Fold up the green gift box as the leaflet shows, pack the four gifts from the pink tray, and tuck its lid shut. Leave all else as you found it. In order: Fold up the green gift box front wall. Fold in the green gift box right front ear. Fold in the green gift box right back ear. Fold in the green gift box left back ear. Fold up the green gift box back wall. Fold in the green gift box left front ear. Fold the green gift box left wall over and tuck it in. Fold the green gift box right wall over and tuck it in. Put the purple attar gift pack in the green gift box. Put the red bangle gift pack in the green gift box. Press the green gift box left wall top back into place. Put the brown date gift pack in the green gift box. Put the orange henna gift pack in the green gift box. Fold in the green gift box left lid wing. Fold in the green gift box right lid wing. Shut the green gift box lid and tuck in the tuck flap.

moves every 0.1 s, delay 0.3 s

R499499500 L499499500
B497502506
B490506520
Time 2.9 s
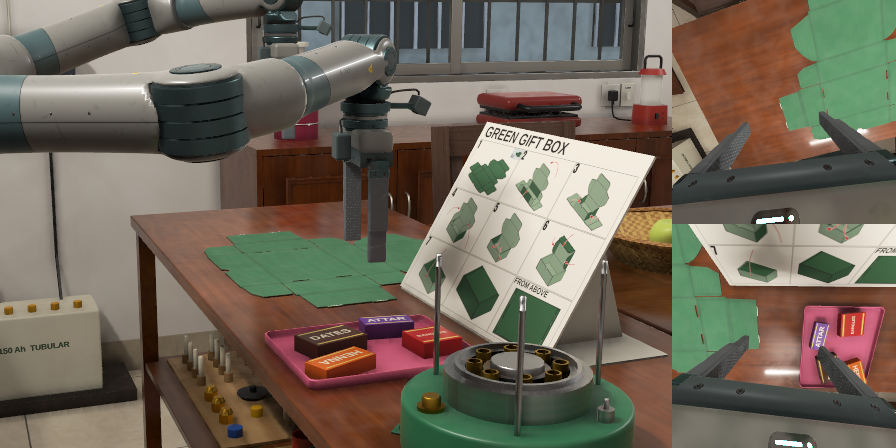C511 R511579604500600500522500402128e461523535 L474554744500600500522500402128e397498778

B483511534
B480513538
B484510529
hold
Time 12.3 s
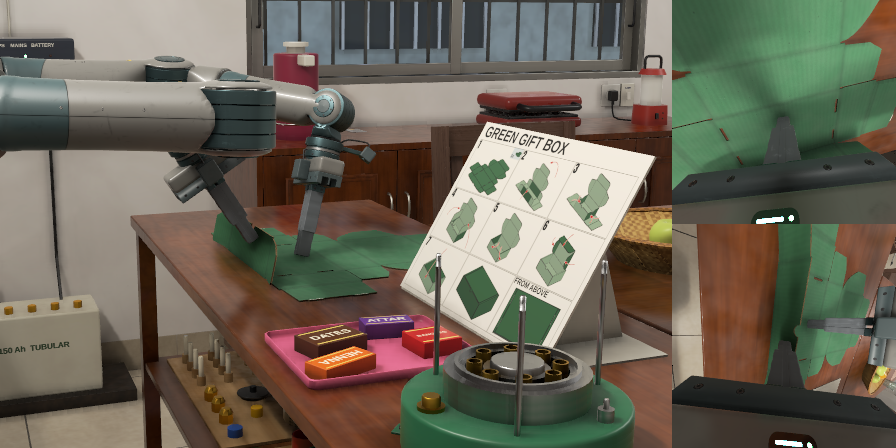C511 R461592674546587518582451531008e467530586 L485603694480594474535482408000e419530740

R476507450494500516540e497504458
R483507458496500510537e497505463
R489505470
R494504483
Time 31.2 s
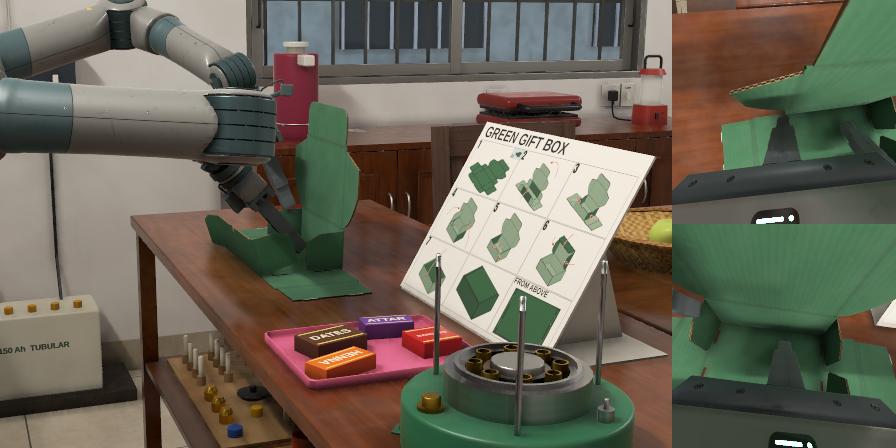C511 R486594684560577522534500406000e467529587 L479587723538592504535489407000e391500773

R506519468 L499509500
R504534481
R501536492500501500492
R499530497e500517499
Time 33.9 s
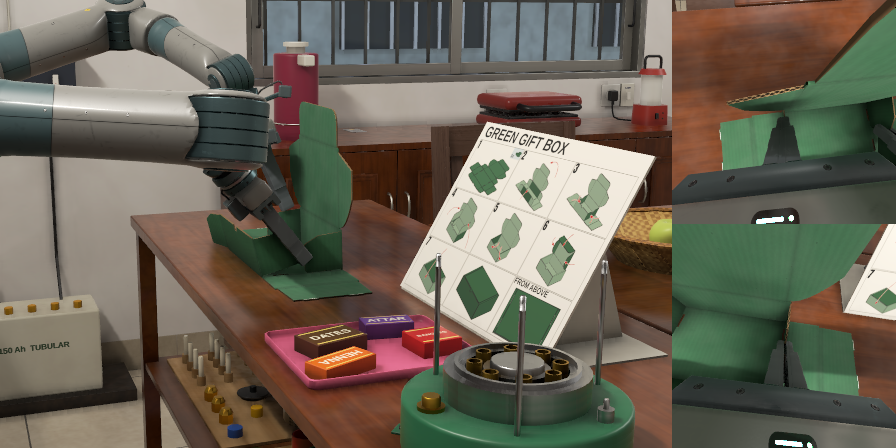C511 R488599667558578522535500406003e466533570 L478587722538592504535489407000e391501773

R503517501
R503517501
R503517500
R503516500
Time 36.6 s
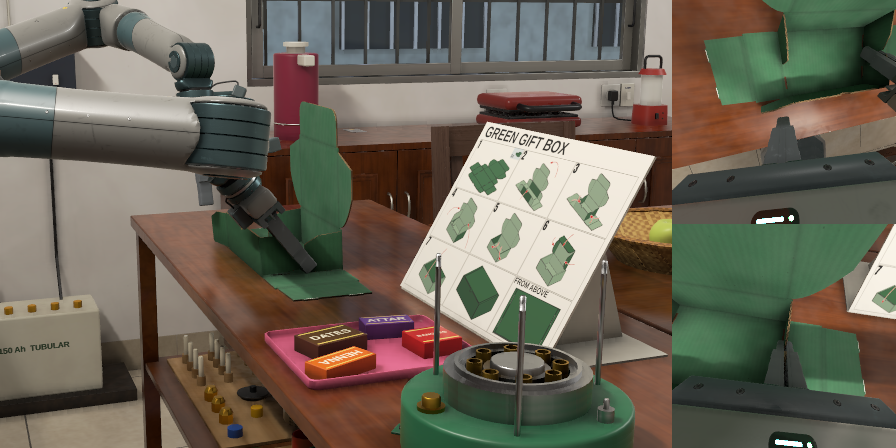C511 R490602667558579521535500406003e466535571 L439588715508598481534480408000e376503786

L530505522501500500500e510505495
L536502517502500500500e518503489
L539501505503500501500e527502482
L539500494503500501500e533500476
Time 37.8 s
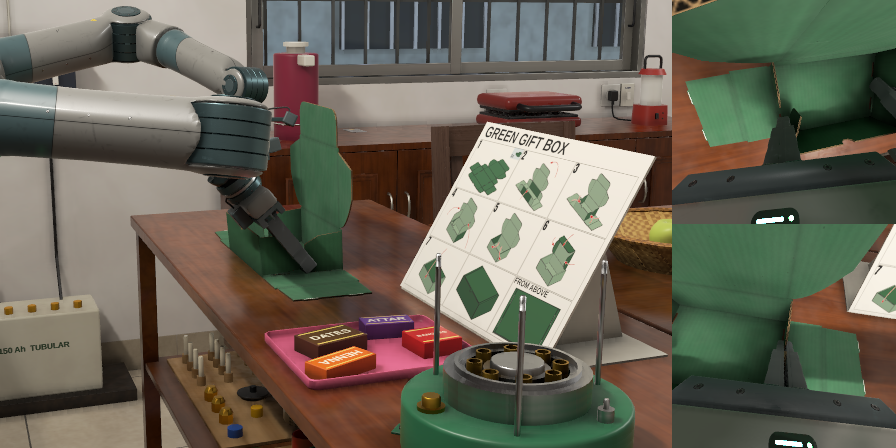C511 R490602667558579521535500406003e466534571 L462596711504599486534486407000e396506771

L493500489500500500500
L496500495
L502500503
L506500510
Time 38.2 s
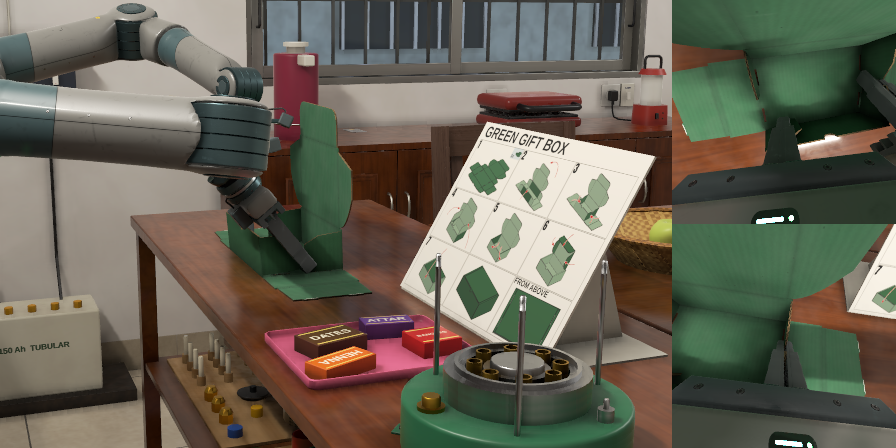C511 R490602667558579521535500406003e466534571 L459596704505599487534486407000e398504769

L510500521
L511499530499500500500
L506490534
L500480532498500500500
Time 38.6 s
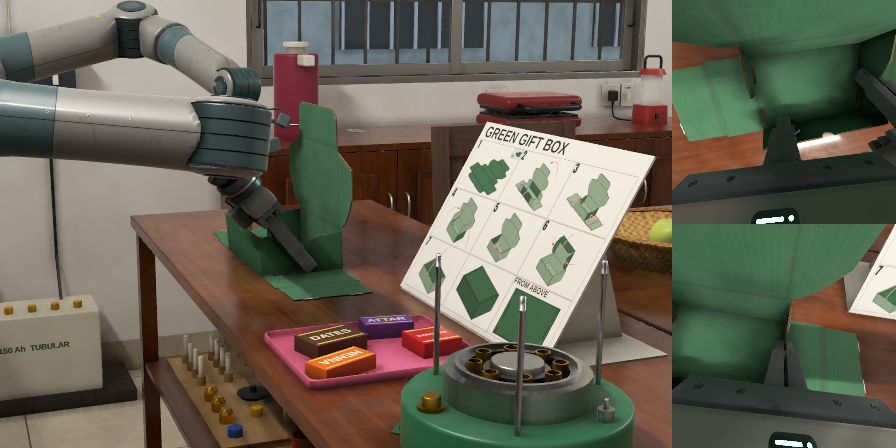C511 R490602668558579522535500406003e466534571 L460596705505599487534486407000e397505769

L494467528
L491461527500500500500e477483515
L488470541505500501500e478482513
L486485558509500503500e479487513
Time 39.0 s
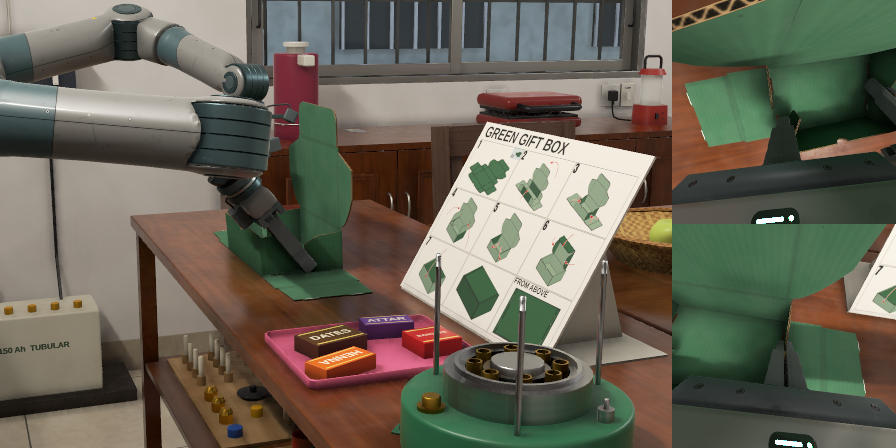C511 R490602668558579522535500406003e466534571 L461592715505599485534485407000e391505775

L485503572512500505500e479496515
L484515578512500505500e480504516
L484524572e479511518
L485528561505500502500
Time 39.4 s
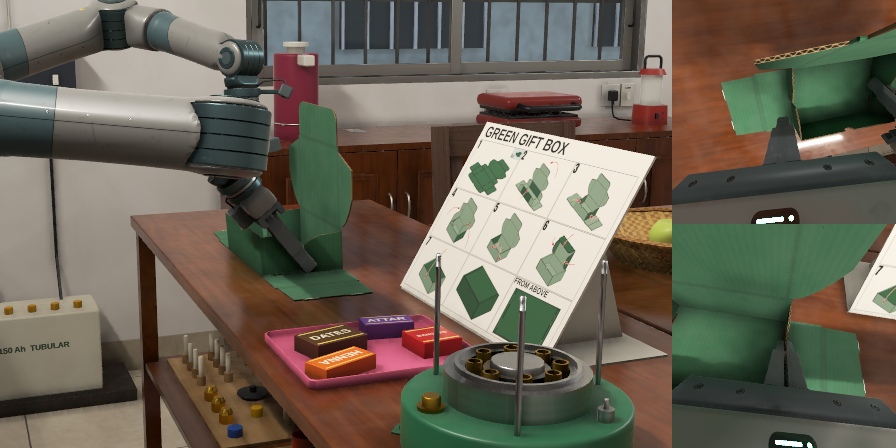C511 R490602668558579522535500406003e466534571 L458584729504599491534490407000e384500780

L488526545
L492519530
L496511517
hold
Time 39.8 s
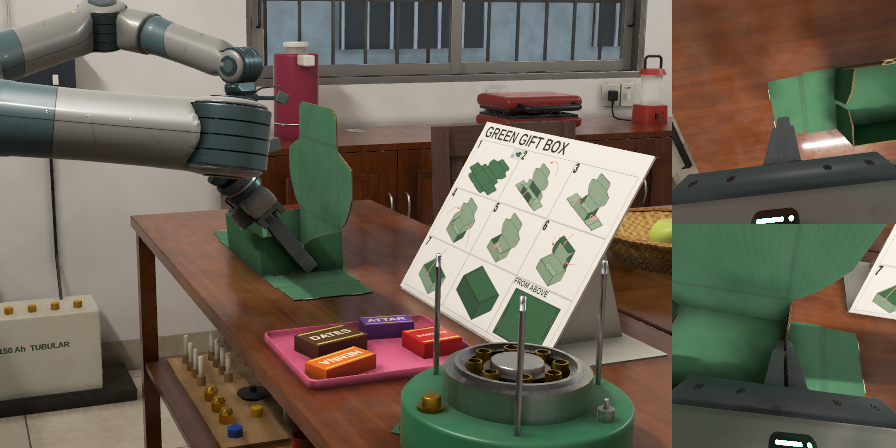C511 R490602668558579522535500406003e466534571 L453591751500600499534499406000e377504786

hold
hold
hold
hold
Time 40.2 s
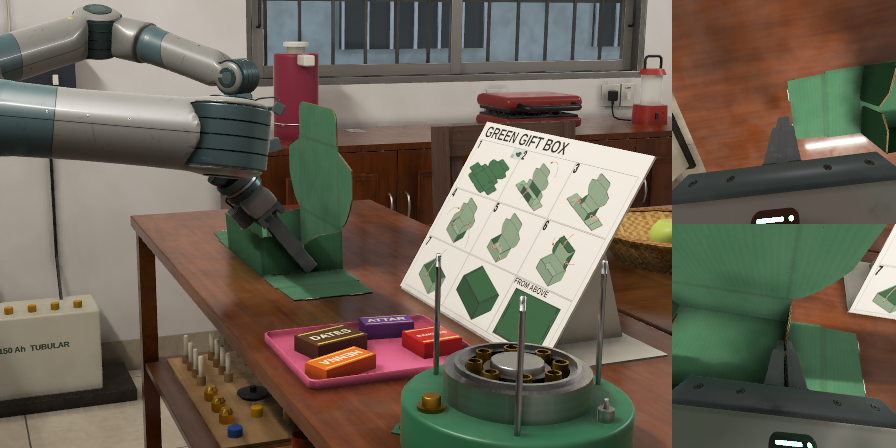C511 R490602668558579522535500406003e466534571 L451595757500600500534500406000e375506787

hold
L501500498
hold
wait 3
L499505499
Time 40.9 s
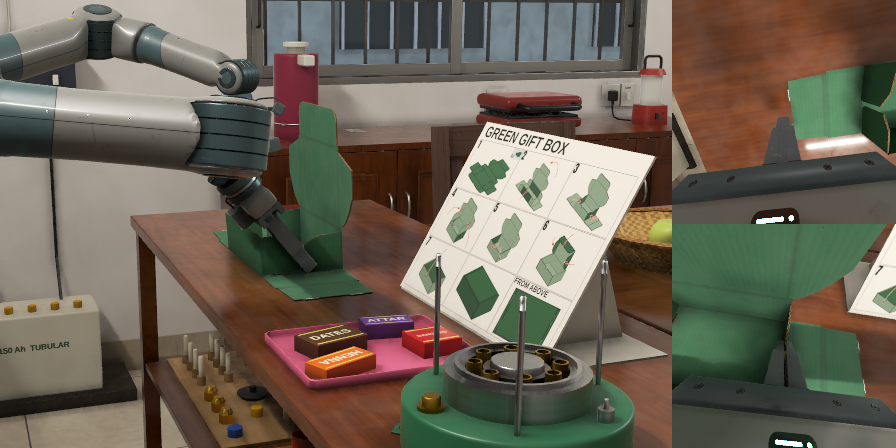C511 R490602668558579522535500406003e466534571 L452595757500600500534500406000e375506787

L498511499
L497519499501499500500
L497525500
L498525500
L499521499500500500500
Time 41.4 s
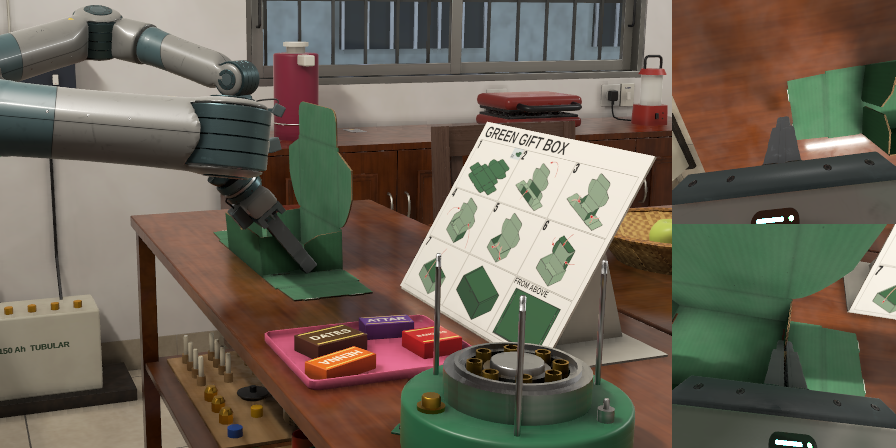C511 R490602668558579522535500406003e466534571 L451597757500600500534500406000e375507787

L501513497
L502507495e505501497
L503502493
L504502490
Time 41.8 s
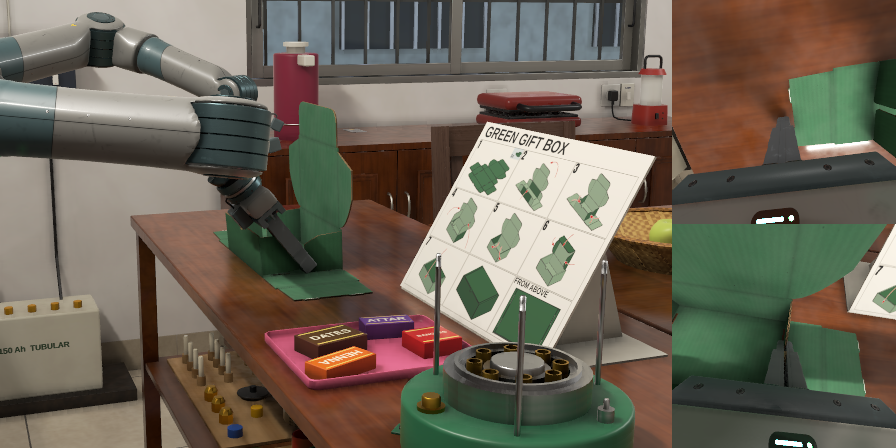C511 R490602668558579522535500406003e466534571 L451604757500600500535500406000e376511788

L504502489
L504501490
L503498492498500499500
L503495492495500498500
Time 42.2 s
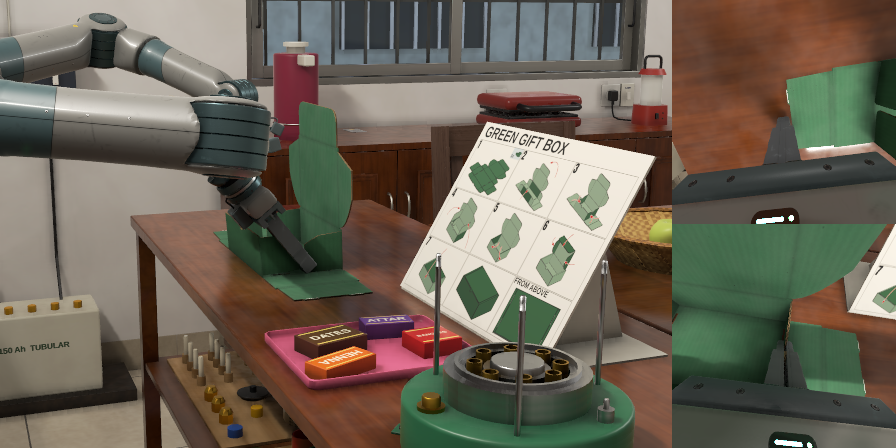C511 R490602668558579522535500406003e466535571 L451605755500600501535501406000e378510787

L503491492488500496500
L503487492481500493500
L503485490475500491500
L503486489473500489500
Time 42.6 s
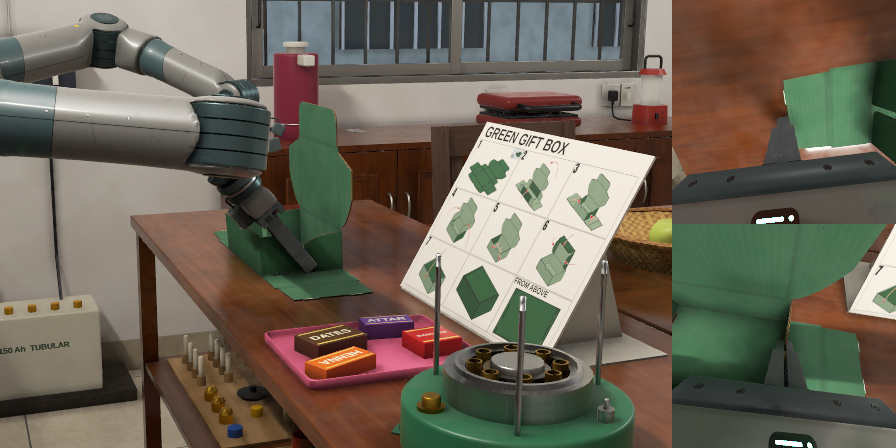C511 R490602668558579522535500406003e466534571 L451605754500600499535499406000e377511787

L505488487472500489500
L506489483472500489500e472527515
L509491477473500490500e481526510
L511491470476500491500
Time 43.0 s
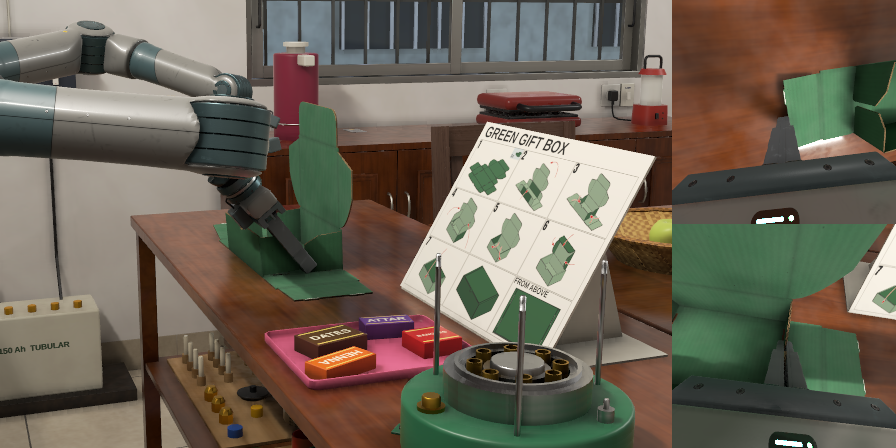C511 R490602667558579522535500406003e466535570 L452601753509596475534474410000e365517794

L513488464485500493500
L513481465496499496500
L511473466508498499500
L510469466517497501500e528460484
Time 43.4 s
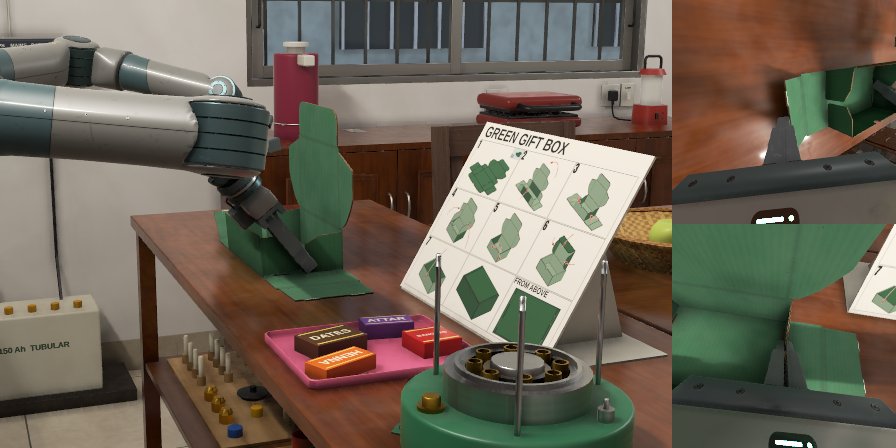C511 R490602667558578522535500406003e466534570 L454598747518585450530447421000e361524797

L510470465523497502500e535449477
L510474464526497502500e542445469
L510478463528497502500
L510482463528498501500
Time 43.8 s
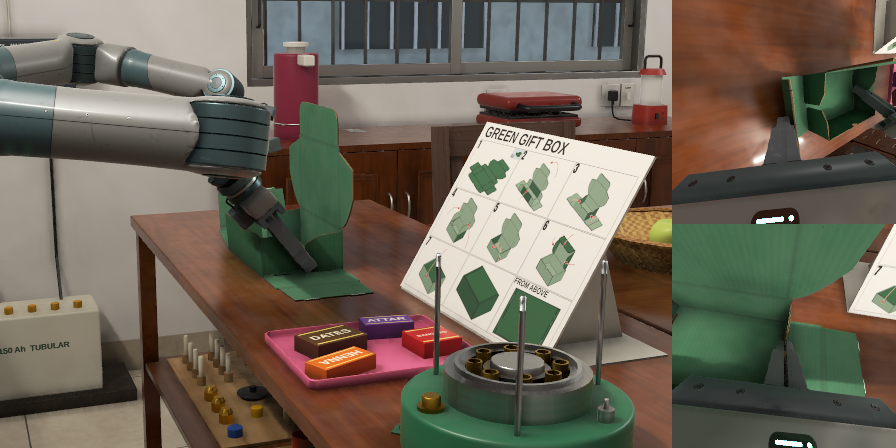C511 R490602667558578522536500407003e466535570 L458590737521588458531453417000e367514793

L512485465528498500500
L515488468526499498510
L515493476521499496500
L513498483515499494535
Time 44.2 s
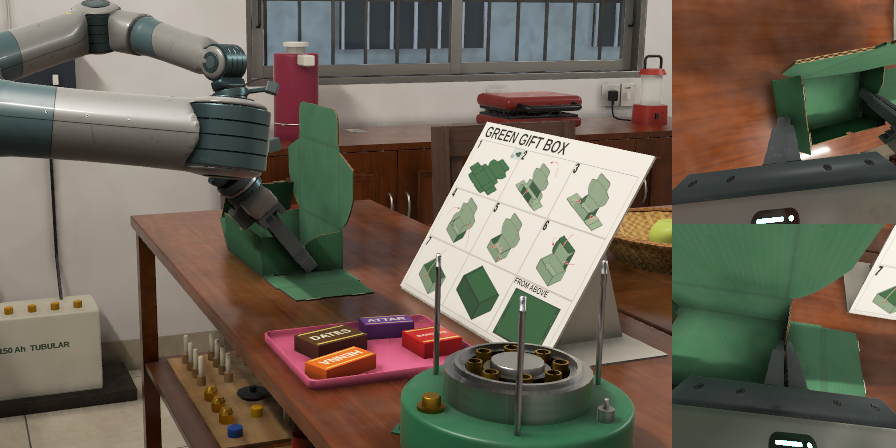C511 R490602667558578523536500407003e466535570 L461583725520597486534479408000e382497780

L509506489510499491500e516489479
L507513490507499488532
L505521488506500487500
L505527485505500487496
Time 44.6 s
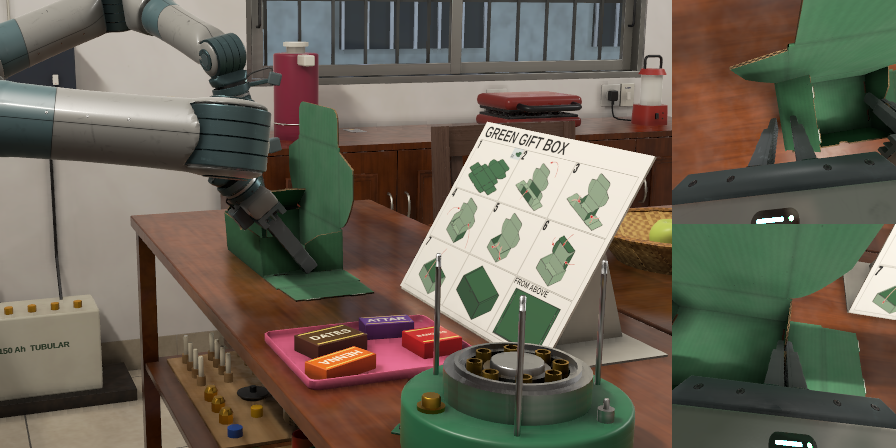C511 R490602667558578523536500407003e466535570 L465581718524597508535499406040e392490769

L504530487504501488500
L502530491504501489491
L500530496504501489500
L498528501504500489491e510522499
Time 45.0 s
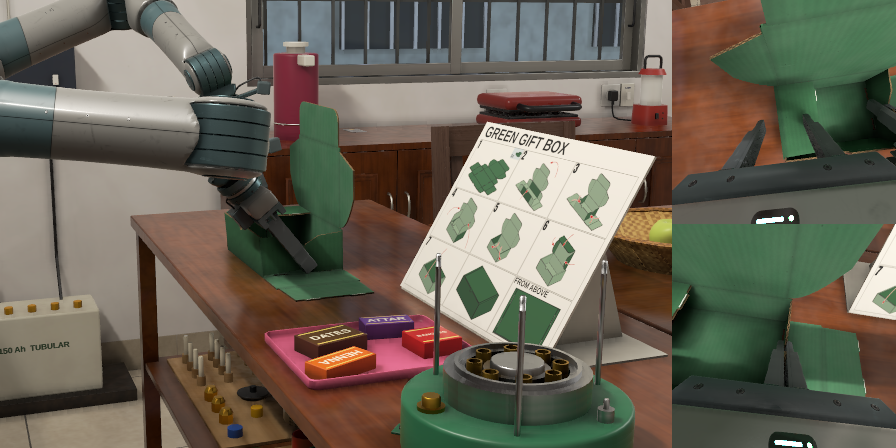C511 R490602667558578522536500407003e466535570 L467587714538591515536501407064e396491765

L496523506504500490500e505519503
L495518510503500492490e500515507
L495510512502500495466
L495505512501500498461
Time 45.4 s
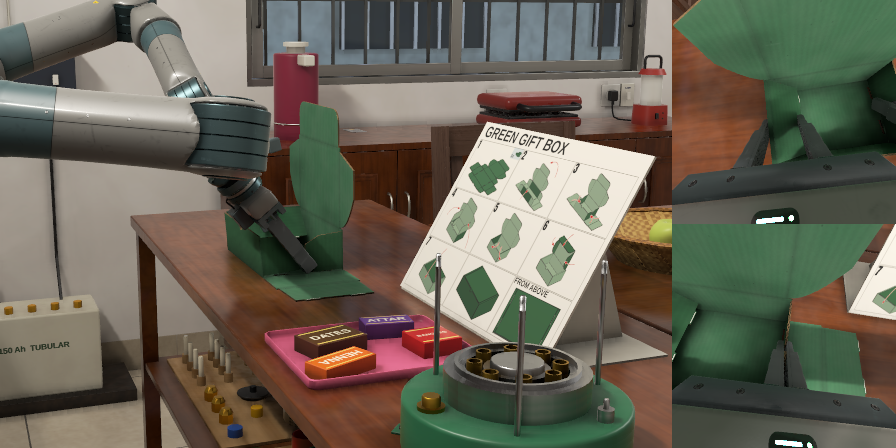C511 R490602667558578523536500407003e466535570 L467596713550584519535500406048e399498765

L497502506
hold
hold
hold
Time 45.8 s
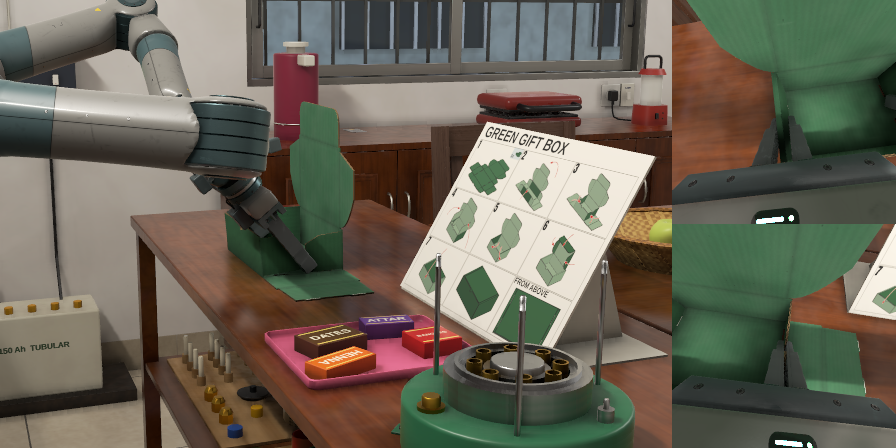C511 R490602667558578522536500407003e466535570 L466598717554582520536500407009e397500768

R500510499 L499505500
R500508499 L499508500
R500505499
R500503500499501500523
hold
R500503499
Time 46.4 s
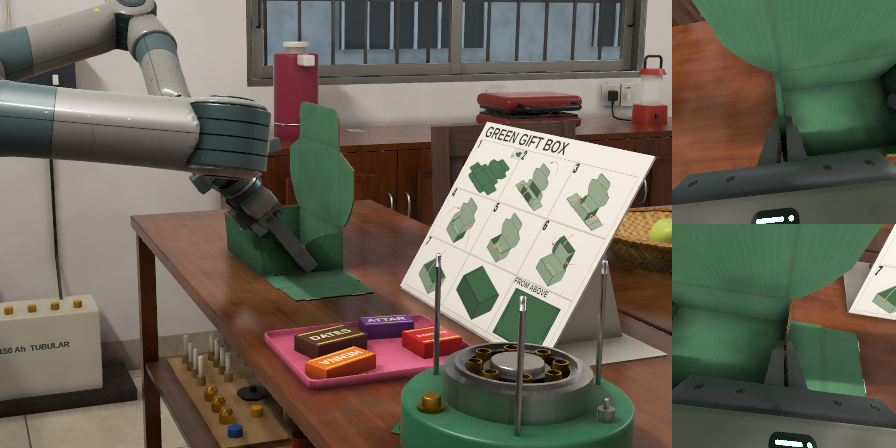C511 R490602667558578522536500407003e466535570 L466598717554582521536500407009e397500768

hold
R501502497
R500498497499500502500
R498491497498500504500
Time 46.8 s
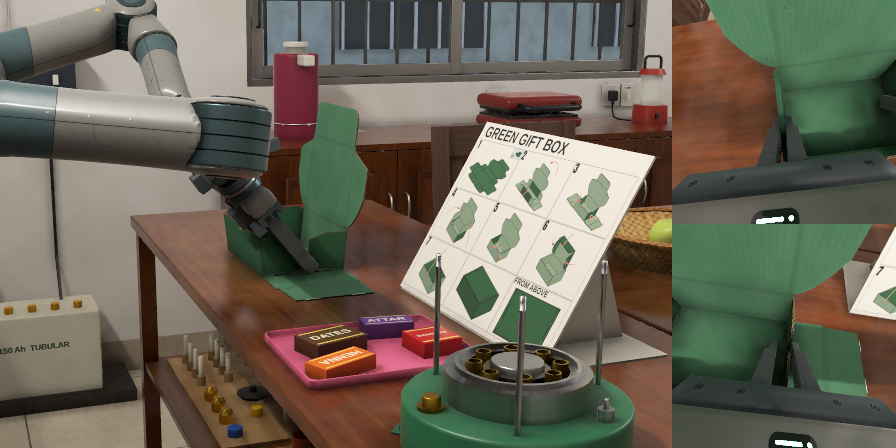C511 R490602668558578522535500407025e466535571 L466598717554582521536500407009e397500768

R495477497497500507500
R492462497496500510500e501468501 Le502505500
R490446496495501514500e500456500
R487437498495500518500
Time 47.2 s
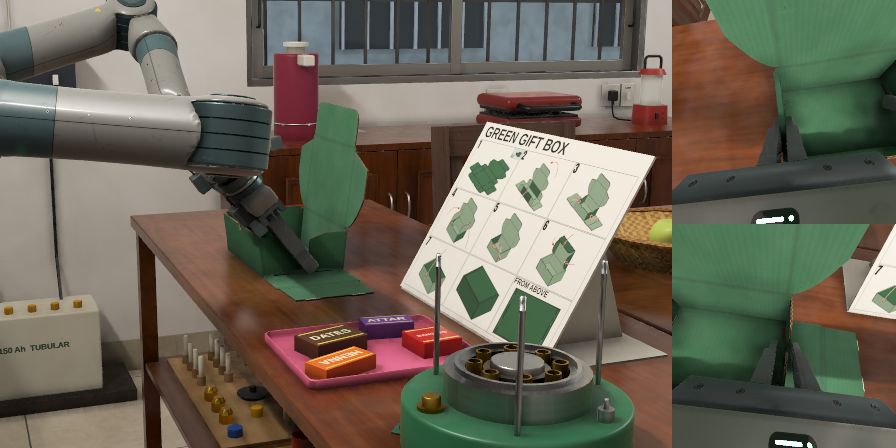C511 R489600667555581521535500406026e466532571 L466598717554582521536500407009e397500768

R483442515501497523500
R480454536509494527488
R478473562518491530500
R477488579524490530485e504530527
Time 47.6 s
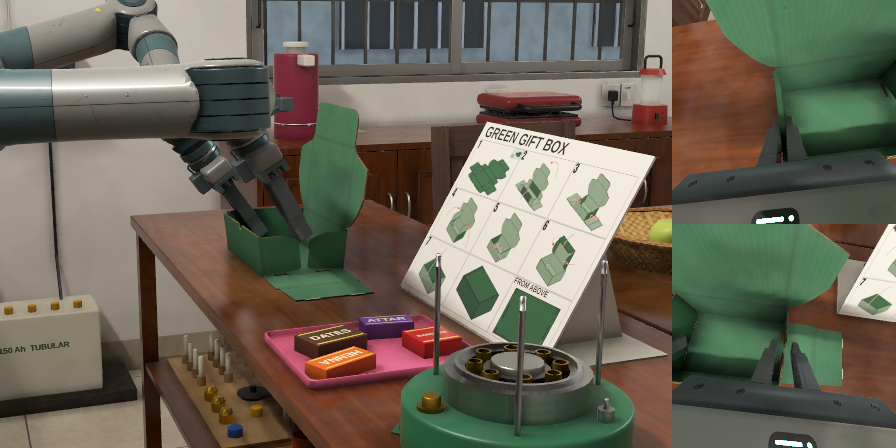C511 R486583667540590517535502406026e466519571 L466598717554582521536500407009e397500768

R476500588524489526500e504537537
R475505590522489521500
R475509585519489516500
R478510577517490513500
